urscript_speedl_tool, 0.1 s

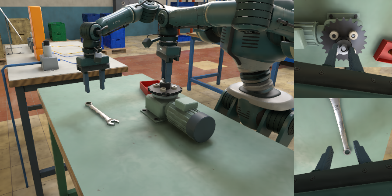R -197 306 883, -1 100 0, -80 0 -60, 51. L 73 259 866, -1 100 0, -28 0 96, 27. Base. Camera 405, 0 37 93, 100 -1 0

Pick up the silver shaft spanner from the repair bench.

speedl(in_tool([0.000, 0.000, 0.000, 0.00, 0.00, 0.00]), a=5) # right
rq_move(138) # right
speedl(in_tool([0.006, -0.002, 0.001, -0.02, 0.03, -2.07]), a=5) # left
rq_move(192) # left
set_base([0.000, 0.000, 0.00])
